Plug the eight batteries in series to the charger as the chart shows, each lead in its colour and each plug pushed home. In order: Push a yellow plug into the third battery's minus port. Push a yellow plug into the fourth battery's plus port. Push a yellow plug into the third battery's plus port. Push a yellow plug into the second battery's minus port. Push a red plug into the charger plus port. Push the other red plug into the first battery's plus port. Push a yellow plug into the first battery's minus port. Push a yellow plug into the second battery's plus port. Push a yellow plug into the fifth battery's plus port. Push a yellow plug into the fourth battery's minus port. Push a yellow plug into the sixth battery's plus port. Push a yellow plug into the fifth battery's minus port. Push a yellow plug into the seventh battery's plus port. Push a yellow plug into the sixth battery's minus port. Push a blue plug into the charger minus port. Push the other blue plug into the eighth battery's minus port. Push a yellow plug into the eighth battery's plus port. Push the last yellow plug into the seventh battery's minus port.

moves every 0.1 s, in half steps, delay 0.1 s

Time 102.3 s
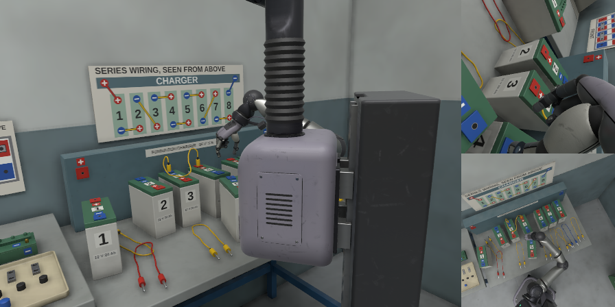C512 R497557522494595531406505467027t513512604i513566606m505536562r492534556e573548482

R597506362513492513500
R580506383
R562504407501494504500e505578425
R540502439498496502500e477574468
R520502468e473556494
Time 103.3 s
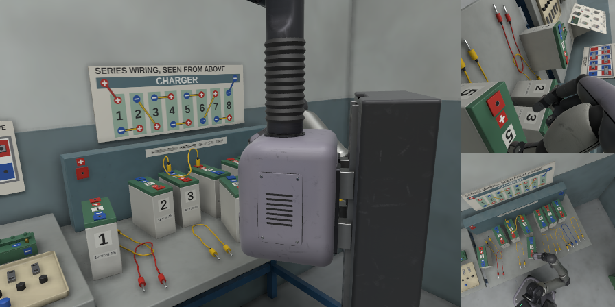C512 R518558493484591539408500462027t513512604i513566606m505536562r492534556e583571456

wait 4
B501502500
B506511500
B513522500
B517529500
B515527500
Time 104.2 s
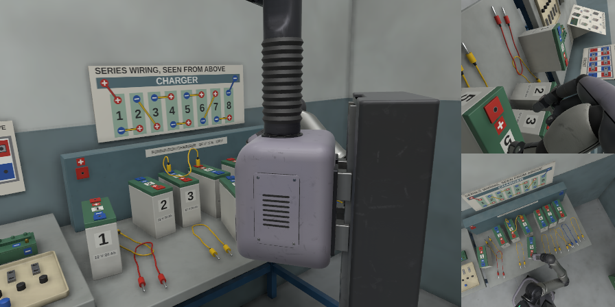C512 R515558491483591538408499462027t513512604i513566606m505536562r492534556e579571453

B509516500
hold
hold
hold
hold
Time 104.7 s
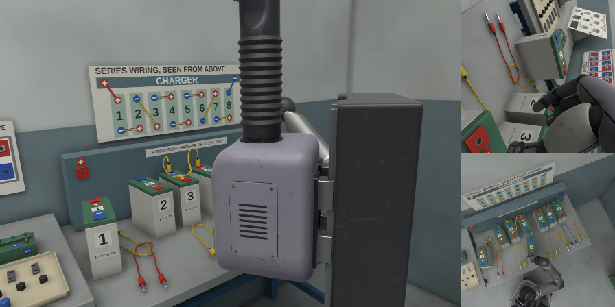C512 R508558485484591538408500462027t513512604i513566606m505536562r492534556e573571447

hold
hold
hold
R501490494
R505478487
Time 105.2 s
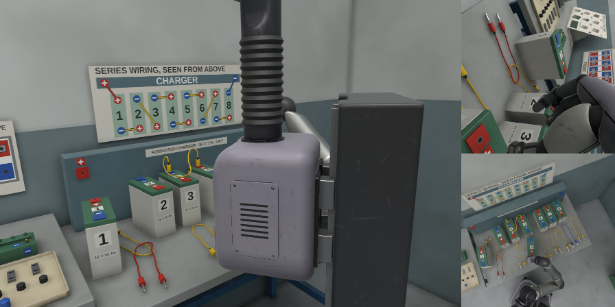C512 R508558484484591538408500462027t513512604i513566606m505536562r492534556e573571447

R512456476
R520440468
R520440468
R516450473
R508468483
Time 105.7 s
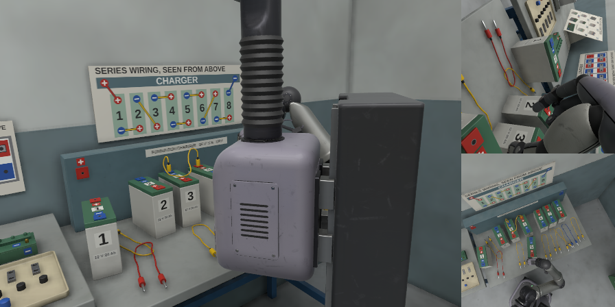C512 R510550480484591539408500462027t513512604i513566606m505536562r492534556e574568450

hold
hold
R498498498
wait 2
R490498500
R461494499500502498500
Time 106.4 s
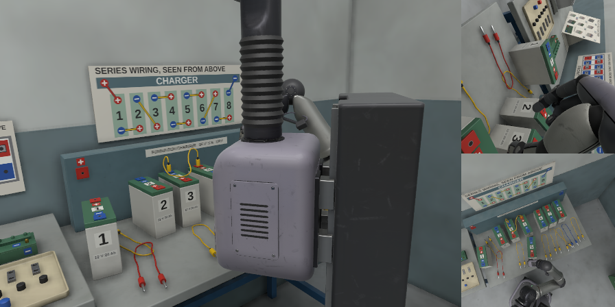C512 R512546478484591538408500462027t513512604i513566606m505536562r492534556e574566451

R417494495e497456538
R388498489498502498500e495438550
R395502484498500500500e492444545
R429504486e493464529
hold
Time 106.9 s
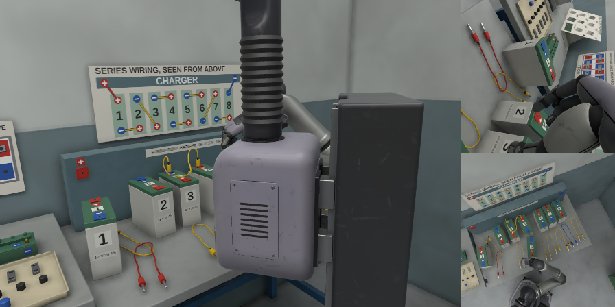C512 R498545477486591538407501463027t513512604i513566606m505536562r492534556e573558458

hold
hold
hold
hold
R498522498
R498550500
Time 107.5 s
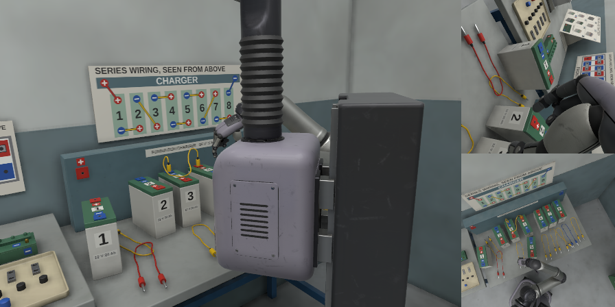C512 R494546476485591538407500463027t513512604i513566606m505536562r492534556e572556460

R496586501493500494500
R495612503486500491500
R496630501477500483500
R496640501472500479500
R496646499477500484500e516508465
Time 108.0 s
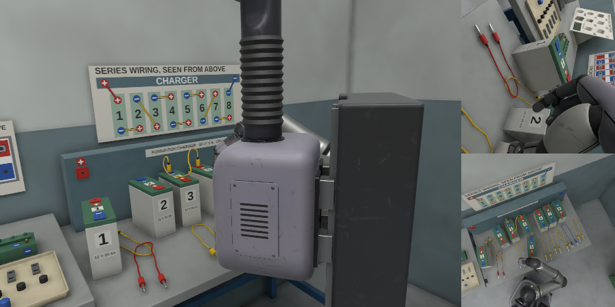C512 R493563477489594532407502462027t513512604i513566606m505536562r492534556e576560452

R497646497488500491500e523492460
R497634495502500502500e540434458
R501618494514500509500e545384465
R503608495522500513500e534382479
R503604497525500516500e518404494
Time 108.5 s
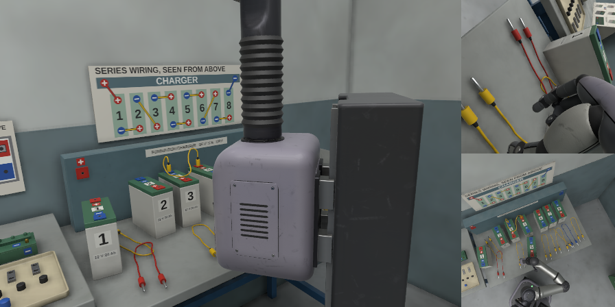C512 R493591477493597525408503462027t513512604i513566606m505536562r492534556e582552445

R503602497523500516500
R501588496518500512500e495454523
R501566496e488462534
R501540496
hold
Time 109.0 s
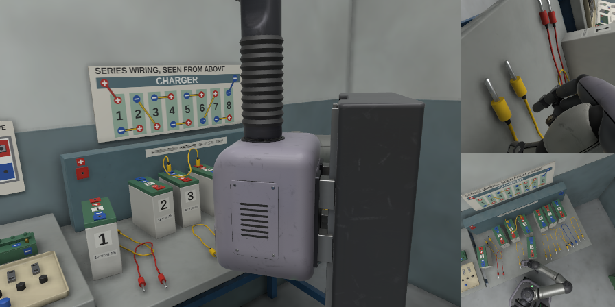C512 R493610477485592537407500463027t513512604i513566606m505536562r492534556e583539446

hold
hold
hold
hold
R495498503 B499501500
R492498506 B497502500
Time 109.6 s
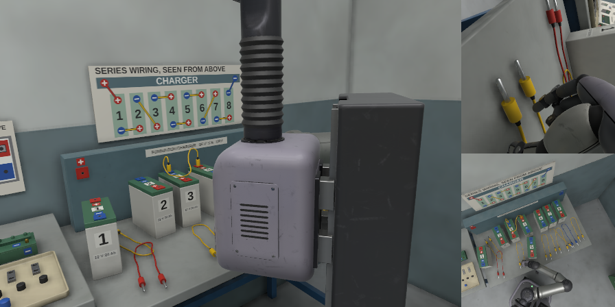C512 R494612476485591538407500462027t513512604i513566606m505536562r492534556e582537448

R490498510 B495503500
R487500513 B493505500
R483500519 B492507500
R481498522 B490508500
R477498528 B489508500
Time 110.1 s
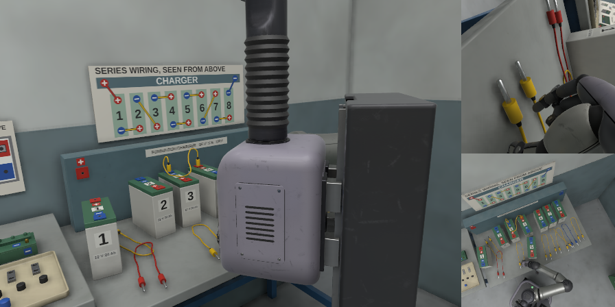C512 R494612476485591538407500462027t513512604i513566606m505536562r492534556e583538448

R477498530 B489508501
R474500533 B488509501
R472500533 B488509500
R474498531 B488509500
R475498529 B489509500
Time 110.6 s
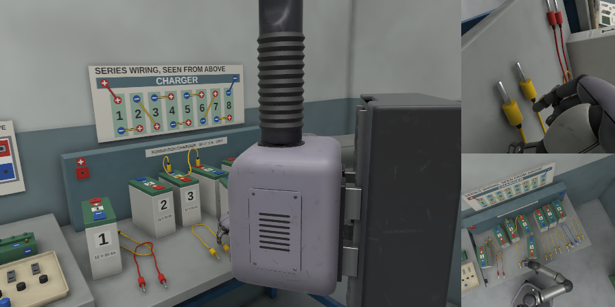C512 R494612476485591538407500462027t513512604i513566606m505536562r492534556e584540448

R477498530 B489508500
R478498526 B491507500
R483500523 B492506500
R483500519 B494504500
R487500513 B496503500
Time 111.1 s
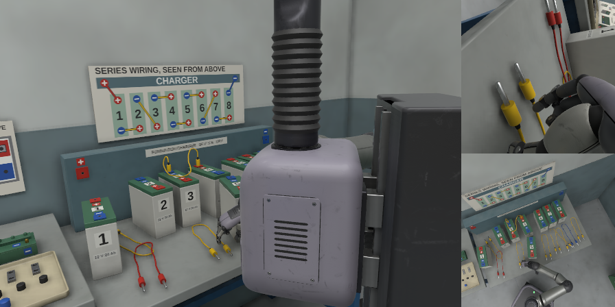C512 R493612476485591538407500462027t513512604i513566606m505536562r492534556e584541447

hold
hold
hold
hold
hold
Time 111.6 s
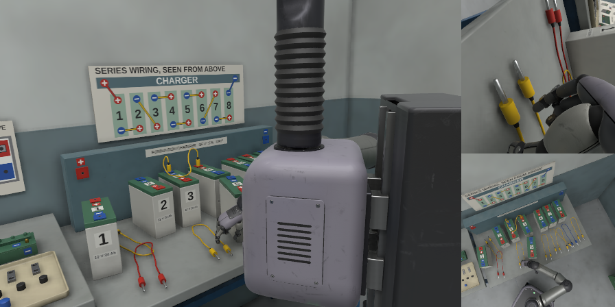C512 R492612476485591538407500462027t513512604i513566606m505536562r492534556e583541448

R497512485500498500500t500505500i500496500
R496524474t500506500i500495500
R495528476i500494500
R497526485500498500500t500504500i500494500
Rt500504500i500494500
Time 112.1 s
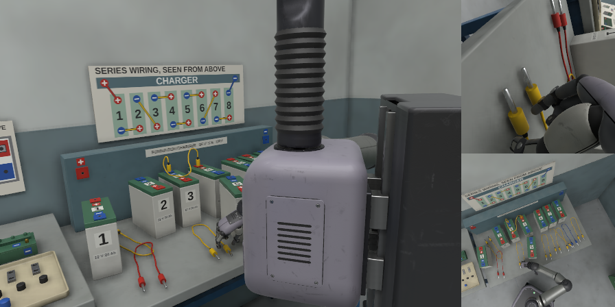C512 R492616474484591538408500462020t513517604i513562606m505536562r492534556e583542448

Ri500494500
R498502498t500504500i500493500
Rt500504500i500493500
R498500498t500504500i501493500
Rt500504500i501493499
